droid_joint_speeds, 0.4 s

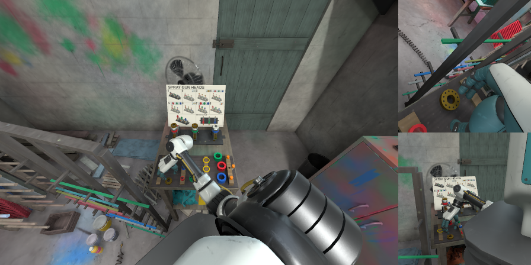R joints 12 5 97 41 -97 -68, 428 -158 852, 0 0 -100, 23 97 0, 42, tips 15 19 124, 23 75 125, 6 76 126, -10 40 66, -22 39 59. Torso joints 433. Base. Head -40 45. Camera 55 -55 1538, 54 -45 -71, -64 -77 0

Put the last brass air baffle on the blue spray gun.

[-0.04, -0.10, -0.02, -0.09, 0.00, -0.12, 0.57, 0.000, 0.000, 0.000, 0.000, 0.000, 0.000, 0.000, 0.000, 0.000, 0.000, 0.000, 0.000, 0.000, 0.000, 0.000, 0.000, 0.000, 0.000, 0.000, 0.00, 0.00]
